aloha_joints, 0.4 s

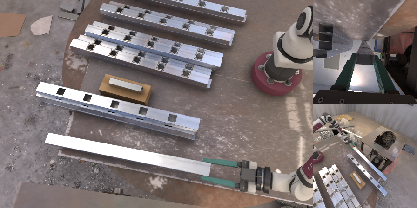R joints 2 63 94 -107 90 129, 396 -250 82, -9 -95 -29, 100 -9 -2, 40. Camera 513 -358 815, -39 -8 -92, -13 99 -3
[0.043, 1.105, 1.637, -1.876, 1.579, 2.243, 0.50]

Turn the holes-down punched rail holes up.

[0.028, 1.124, 1.621, -1.965, 1.731, 1.736, 0.00]
